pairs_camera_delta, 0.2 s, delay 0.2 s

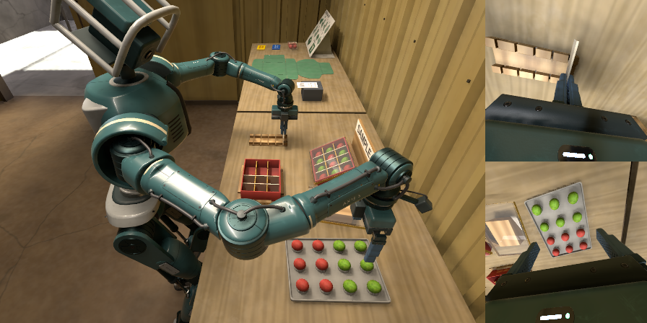R 287 175 660, 3 78 62, -10 62 -78, 110. L 186 -138 1264, 4 78 62, 99 3 -11, 2. Base. Camera 746, -4 -78 -62

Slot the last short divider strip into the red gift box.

L: position x=-9 y=-21 z=-38 rotation rx=+0.0 ry=+11.4 rz=+9.2 grip=-2 | base forward=+0 left=+0 turn_left=+0.0
